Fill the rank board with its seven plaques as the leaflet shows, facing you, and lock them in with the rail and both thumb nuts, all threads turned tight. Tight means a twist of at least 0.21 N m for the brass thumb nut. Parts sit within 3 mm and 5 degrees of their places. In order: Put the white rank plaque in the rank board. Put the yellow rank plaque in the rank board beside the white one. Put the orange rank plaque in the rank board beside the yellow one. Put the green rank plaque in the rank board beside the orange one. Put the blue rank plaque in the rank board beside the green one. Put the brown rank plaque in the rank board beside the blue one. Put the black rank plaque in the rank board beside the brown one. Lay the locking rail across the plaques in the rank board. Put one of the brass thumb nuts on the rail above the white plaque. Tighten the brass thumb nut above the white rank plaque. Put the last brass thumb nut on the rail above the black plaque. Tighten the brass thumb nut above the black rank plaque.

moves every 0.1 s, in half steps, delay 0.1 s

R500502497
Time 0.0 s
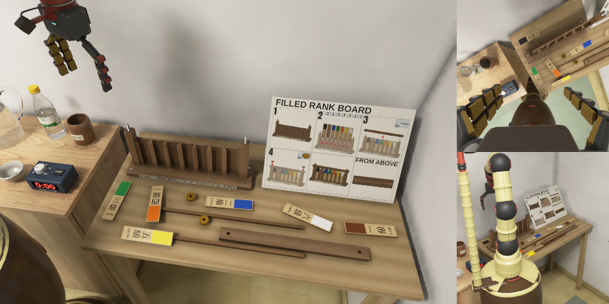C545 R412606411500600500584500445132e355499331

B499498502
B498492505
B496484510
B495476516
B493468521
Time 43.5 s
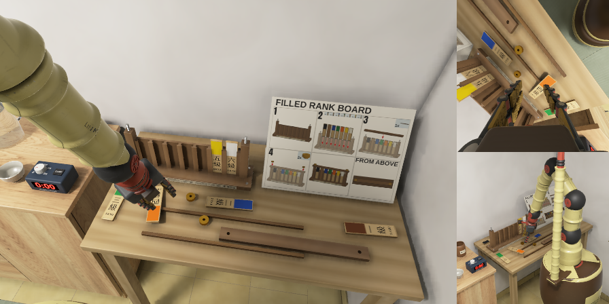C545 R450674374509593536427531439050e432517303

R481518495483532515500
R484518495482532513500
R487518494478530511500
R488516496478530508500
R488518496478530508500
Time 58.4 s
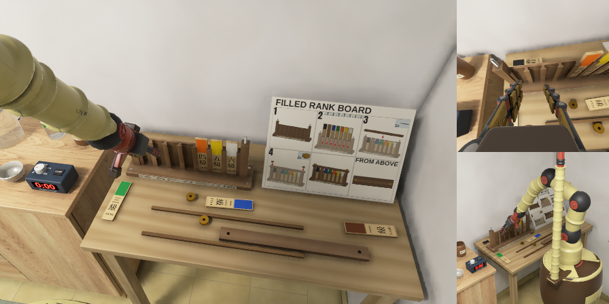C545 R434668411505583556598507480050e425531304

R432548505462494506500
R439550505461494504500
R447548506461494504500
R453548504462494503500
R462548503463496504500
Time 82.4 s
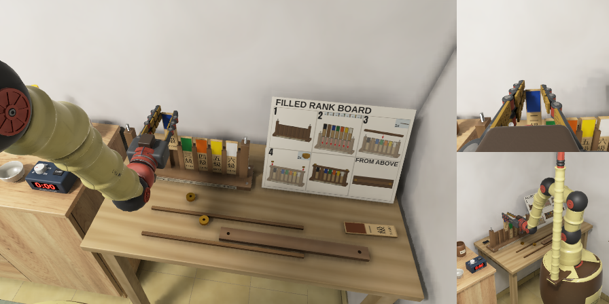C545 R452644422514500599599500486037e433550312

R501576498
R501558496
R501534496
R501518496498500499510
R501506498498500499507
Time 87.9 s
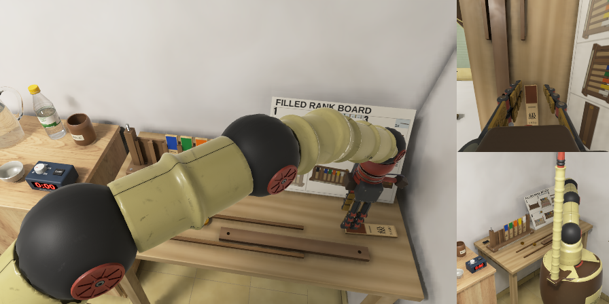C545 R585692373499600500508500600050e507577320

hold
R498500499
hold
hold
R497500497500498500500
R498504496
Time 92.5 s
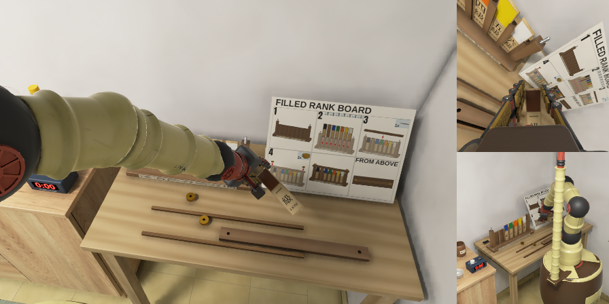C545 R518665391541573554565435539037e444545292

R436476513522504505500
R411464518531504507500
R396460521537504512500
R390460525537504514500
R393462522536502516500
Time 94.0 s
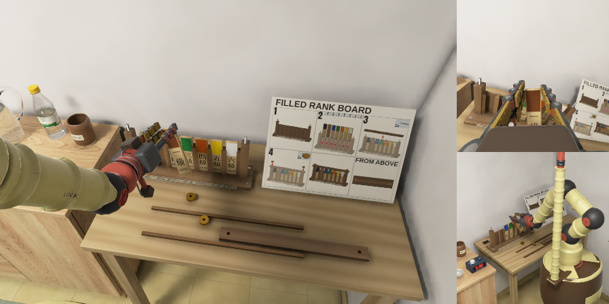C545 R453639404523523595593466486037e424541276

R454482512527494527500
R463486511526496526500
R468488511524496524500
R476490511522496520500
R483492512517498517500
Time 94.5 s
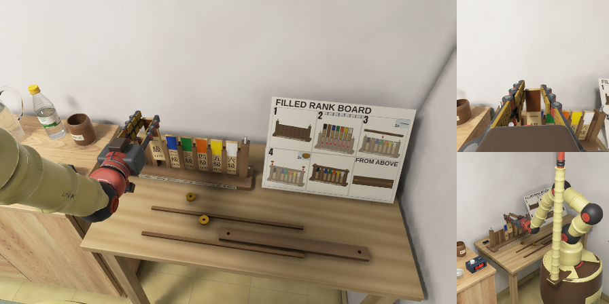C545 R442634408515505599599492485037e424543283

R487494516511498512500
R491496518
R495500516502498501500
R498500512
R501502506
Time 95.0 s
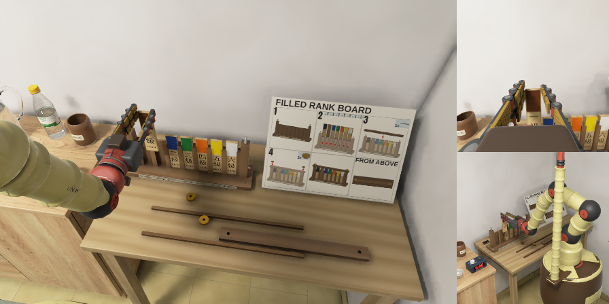C545 R439633412514500599599500486037e424545289

R502500501
hold
hold
R502500507
R503500515
R505500529
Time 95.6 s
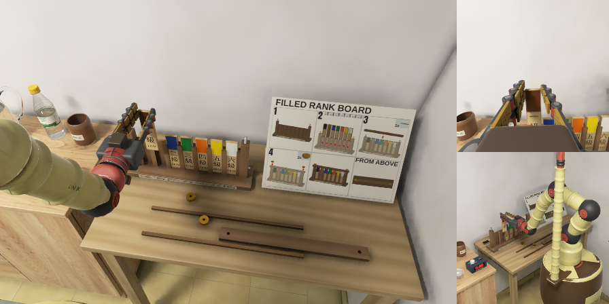C545 R439633414513500599599500487037e424546290

R507502539
R507504539
R505506529
R502506517
R501508508
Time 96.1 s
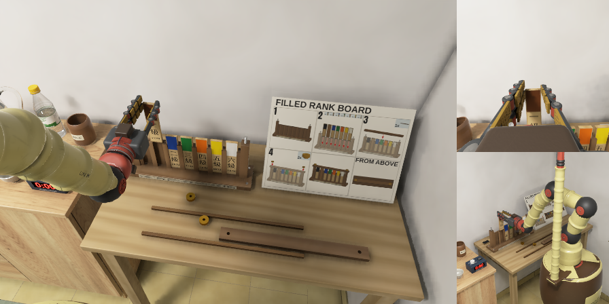C545 R440634423514500599599500486037e425548296

R502512501
R501512498
R500510497
R500506497e508464573
hold
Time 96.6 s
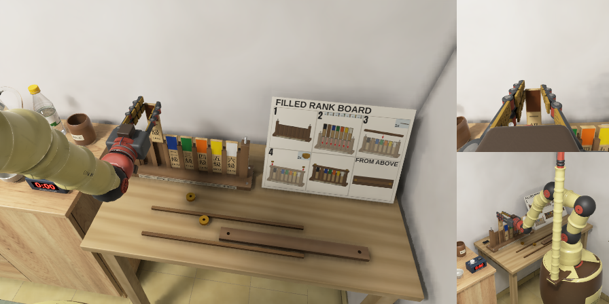C545 R440636424514500599599500486037e425550299

hold
R500510497
R500520497501500498500
R498540496
R498558496501500498500
R498576496
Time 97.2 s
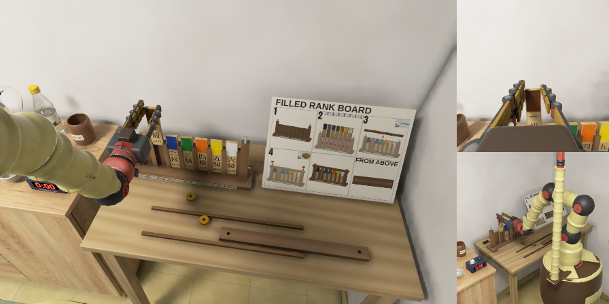C545 R440640424514499599599499486037e425553302

R500582497
R501576496
R501560496500500500500
R500538497
R501520498500500500510
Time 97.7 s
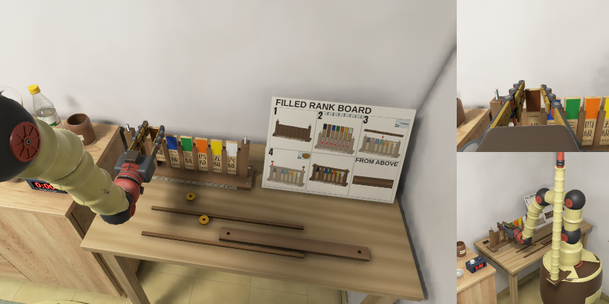C545 R440659424514498599599499486037e426565314

R501508498500500500507
Re505470576
hold
hold
Re505468576
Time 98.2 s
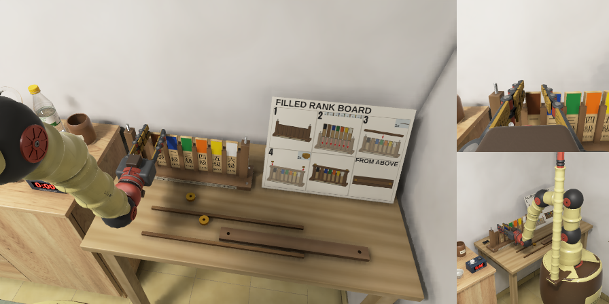C545 R440662424514498599599499486044e426567316

hold
hold
hold
R501496493
R497488487498500499506
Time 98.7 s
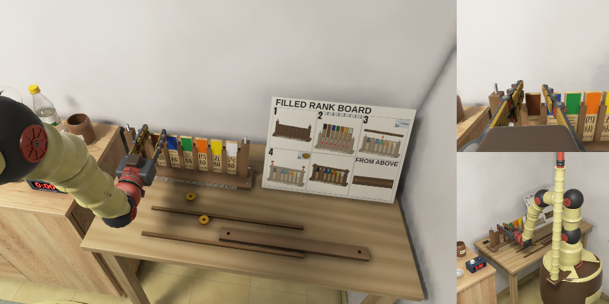C545 R440662424514499599599499486044e426567316

R497478485492500494500
R494472485485498490500
R493470492477496487500
R493470499473496483500
R492472507469494481500
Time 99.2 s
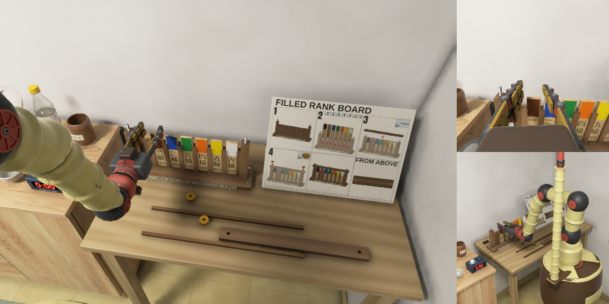C545 R438655421512510599599489489049e426557310

R488472511468492479500
R487472516468490479500
R486472517468490482500
R487472520468488482500
R484474523469486481500
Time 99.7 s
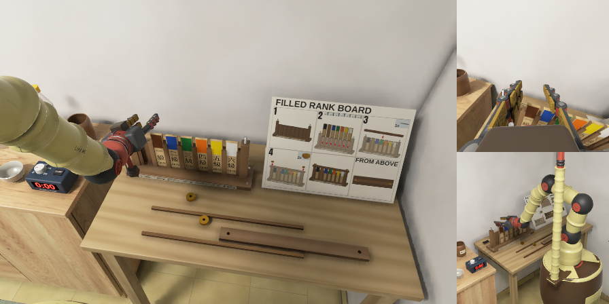C545 R435648425509536593595469502050e424540302

R484476526471484482500
R484480526470484483500
R485480529470484483500
R482484529471484482500
R481488531473482483500
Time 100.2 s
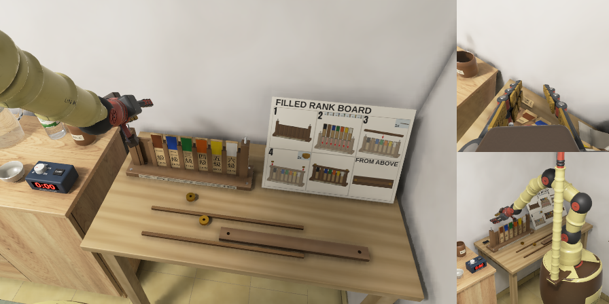C545 R431642433505558581587457526050e423531301

R482494532471480485500
R484496533471480485500
R481500531473478486500
R479506529472478487500
R481512531472478487500
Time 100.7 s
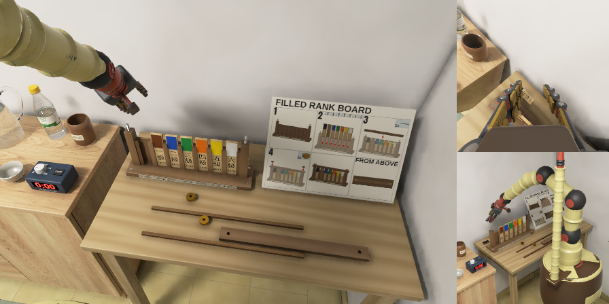C545 R426641441501577564573456552050e423529310

R484518533473478489500
R483524530473478489500
R485530529473476489500
R485536529475476490500
R487546526473476492500
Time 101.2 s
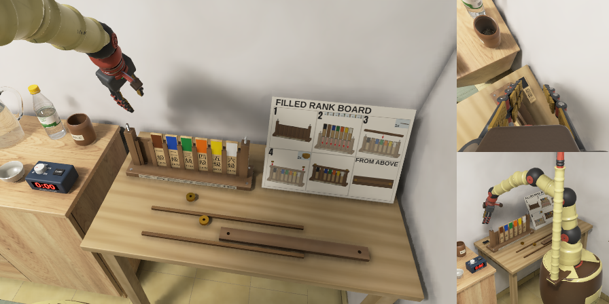C545 R421647450500591542554465576050e421535327

R487552523473476492500
R488560521474476494500
R488566521474476494500
R489576517473474496500
R492584514474476497500
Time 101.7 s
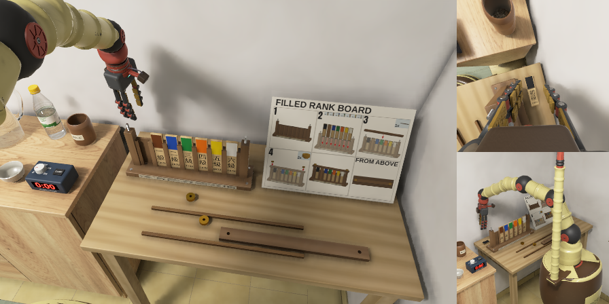C545 R418663457500599517534484593050e420551347

R495594509478480498500
R497598507483482499500
R497594503490488500500
R499582502
R501554498500500500500
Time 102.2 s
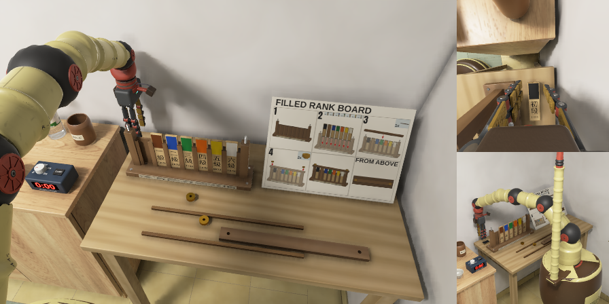C545 R416687459500600499518501598050e418575363

R501528498
R501508498
hold
hold
hold
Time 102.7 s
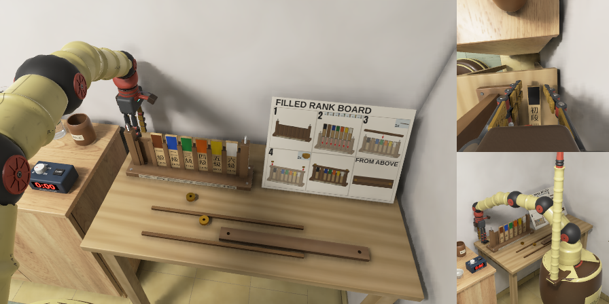C545 R416693459500600499518501598050e418580364

R501508498
R504518498
R504530498
R504534498
R503532497
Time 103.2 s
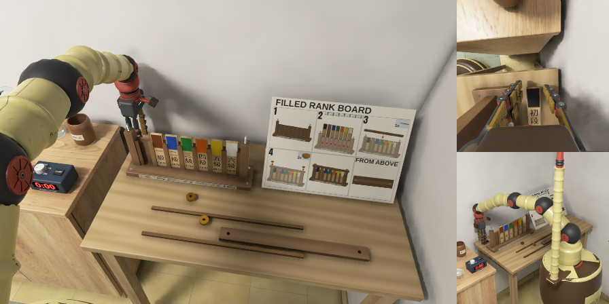C545 R416697460500600499519501598050e418583365

R501526496502498501476
R501516498
R503510497
R501504498
hold
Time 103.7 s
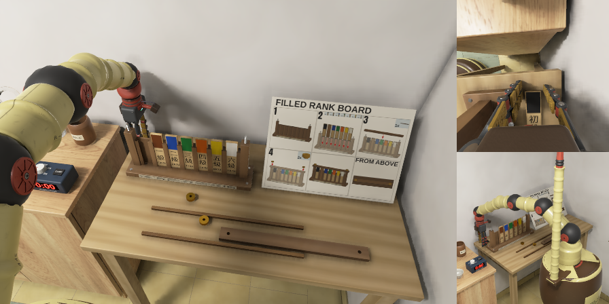C545 R416702460499600500518500598050e419586366

hold
hold
hold
hold
R503490497
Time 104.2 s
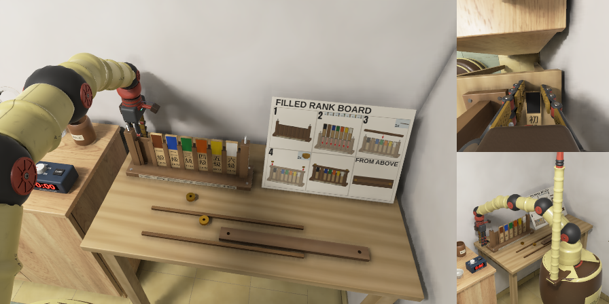C545 R416702460500600500518500598037e419586366

R503476497
R501444498501502498500
R501418496503504500500
R501396496508508499500
R503390493513512500500
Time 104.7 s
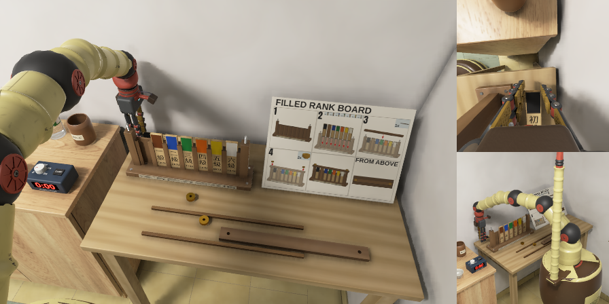C545 R416689459500600502520498598037e419578363

R503388493519516502500
R505388491522520505500
R507392488525522504500
R508398483526522506500
R508410478528524507500
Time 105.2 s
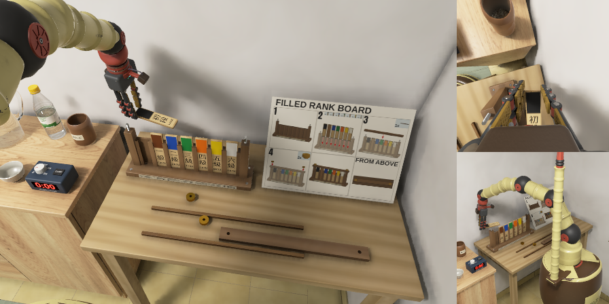C545 R417660457499597522536479591037e419551348

R507420475527524508500
R507430472527524508500
R508440471527524511500
R509450466528524513500
R510458462528522513500
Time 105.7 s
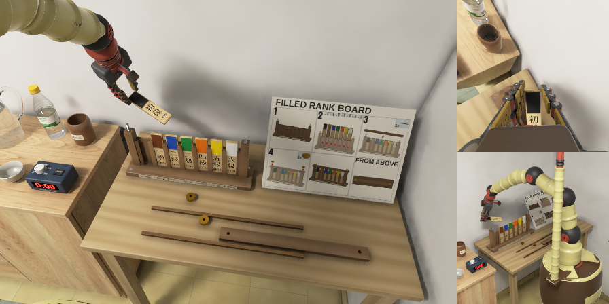C545 R419641451498588547557462573037e421533327

R510466459527522514500
R511472458527522514500
R509478456527520514500
R508482455526520516500
R509488461523518516500
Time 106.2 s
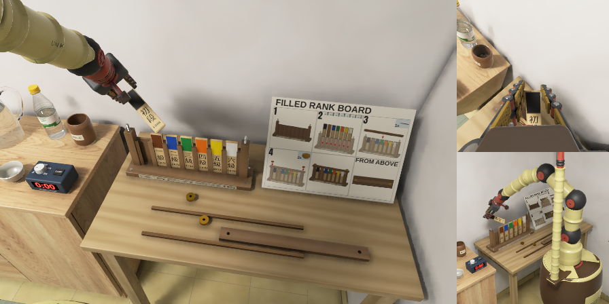C545 R421632440499573568575455549037e421524308

R508494465520514513500
R508496468518512512500
R508496468518512512500
R507498469517512511500
R508502468517512511500
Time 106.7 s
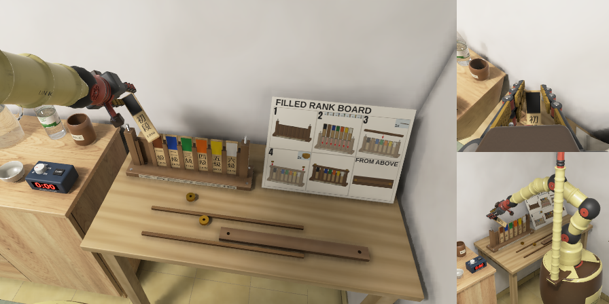C545 R423630432501559580586458530037e421534288

R508504465520514513500
R507502457527514517500
R506502454529514518500
R508504455529514521500
R507506459529514521500
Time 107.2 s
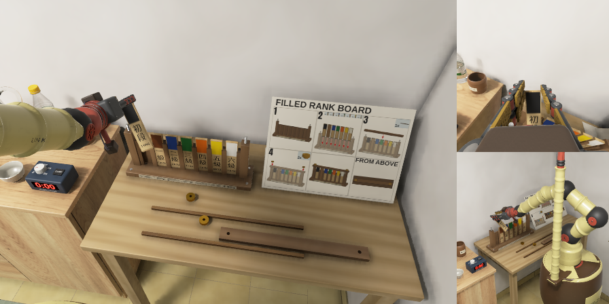C545 R424630421504541591594467511037e421541275

R507506462529514521500
R508506468529514521500
R507506472529512521500
R506504477529510518500
R505504484527508517500
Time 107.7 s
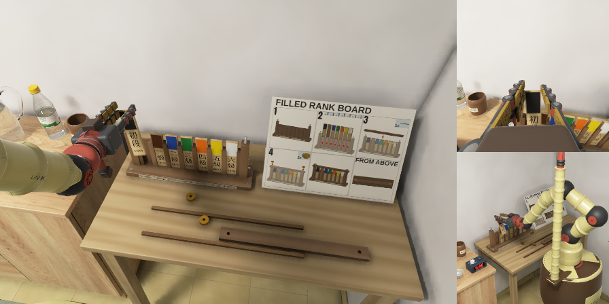C545 R426631413509517598599486493037e421541276

R505504491524506514500
R505504497520506513500
R505502504514504508500
R504502511509502505500
R504502514
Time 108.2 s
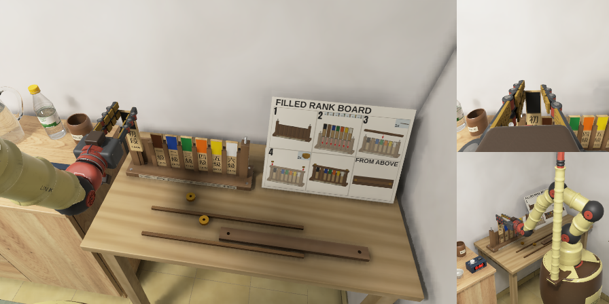C545 R427632412513501599599499487037e420544286

R504502511
Re498468563
R502502501
Re496474553
R501502498502502501500
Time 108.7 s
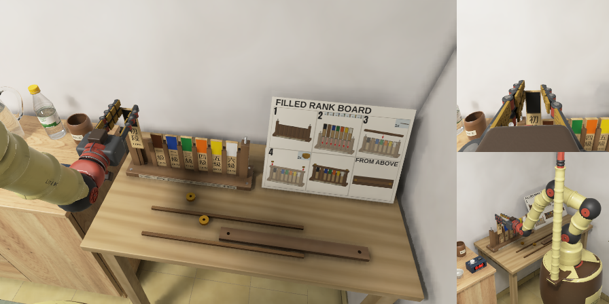C545 R427632415513500599599499487037e420544291

hold
hold
R501500506
R502500517
R505502529
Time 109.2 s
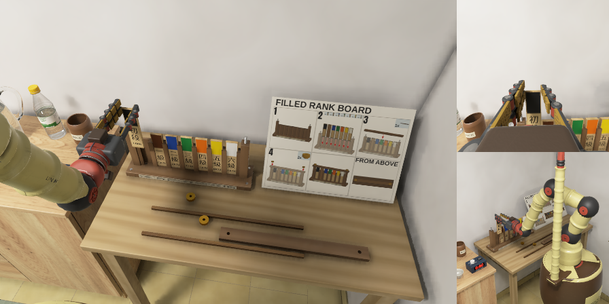C545 R427632416514500599599500486037e420543294

R506502538
R506504538
R505504529
R505506517
R502508507
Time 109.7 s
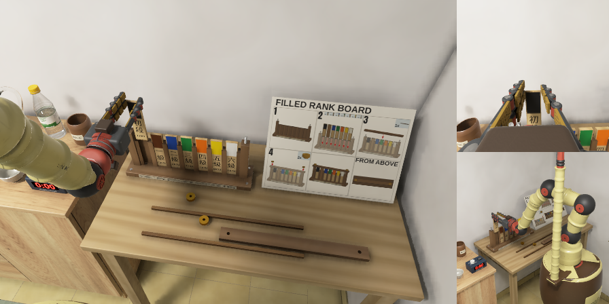C545 R428633425514500599599500486037e420546300

R502510501
R501512498
R501510498
R501508498
hold
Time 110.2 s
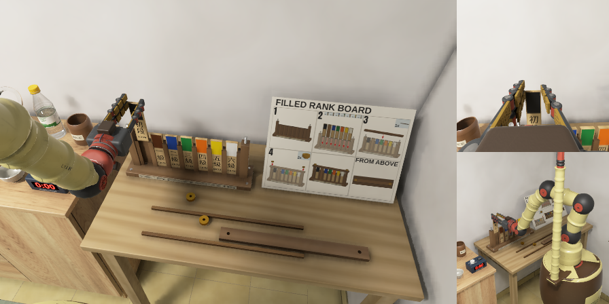C545 R428635426514500599599500486037e420547302

hold
hold
R500506497
R500516497501500498500
R498536496
R498554496500498497500
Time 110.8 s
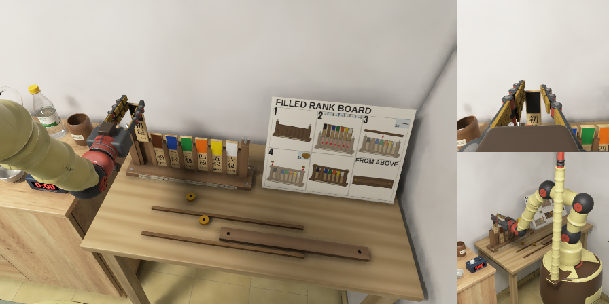C545 R428637426514499599599500486037e420549304

R498570496
R500578497501500498500
R500572497
R500554497
R501530496
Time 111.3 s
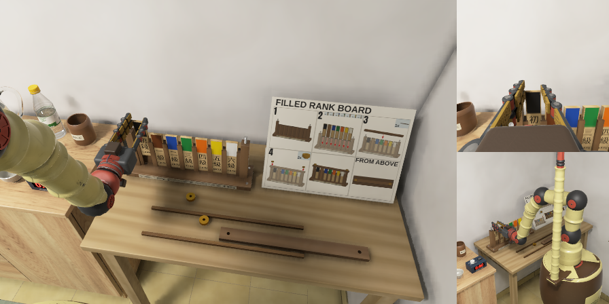C545 R428654426514499599599498486037e420561313

R501514496499500502510
R501506498499500502507
hold
hold
hold
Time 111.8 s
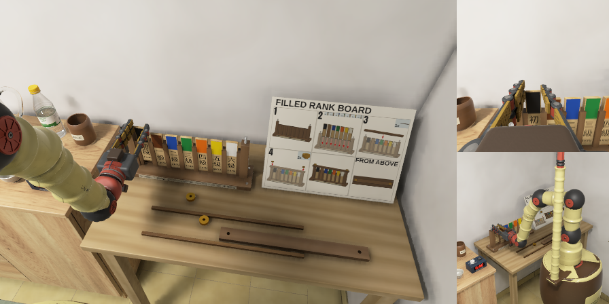C545 R428658426514499599599498486038e419565315

hold
hold
hold
hold
R501496493
R501490486500500497508
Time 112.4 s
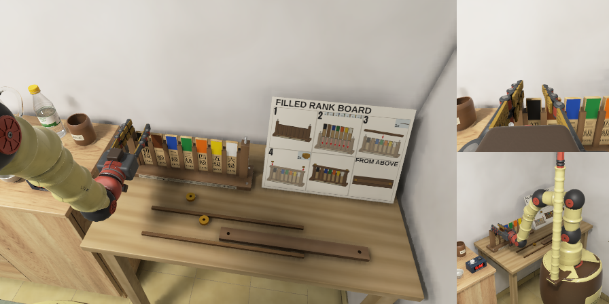C545 R428658426514499599599498486044e419564315

R506486479493500492500
R512484476487500487500
R519484479482500481500
R525492482477500474500
R531498484476500473500
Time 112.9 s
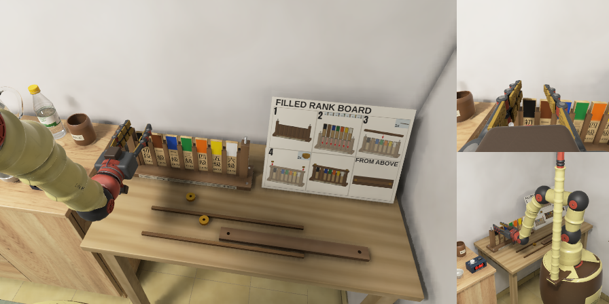C545 R430655421514506599598488487052e421557310

R539500483474500472500
R543500481473500473500
R549502480473500473500
R554506477473500473500
R560506476473500476500
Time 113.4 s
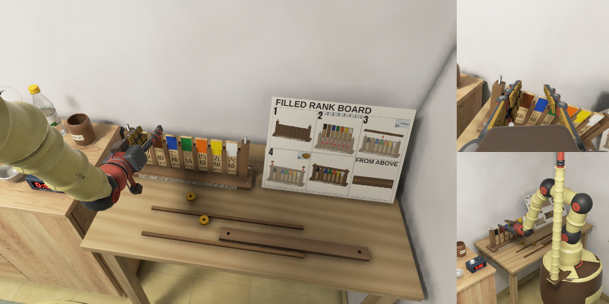C545 R440654417517525595592461494052e424545304

R564508475473500476500
R568508473470500476500
R573512469470500476500
R578510467469500478500
R581516463468500479500
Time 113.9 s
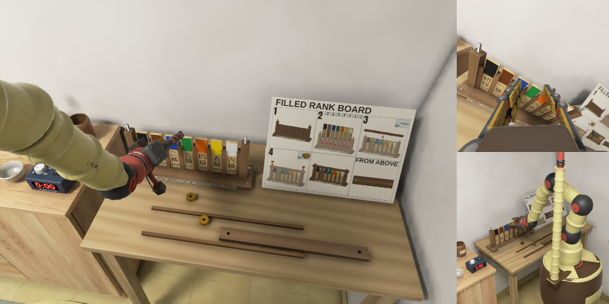C545 R457656411524544587580441507052e429537299

R586514464468500479500
R588518461467498481500
R592518459465496482500
R595518456466496485500
R597520452466496485500
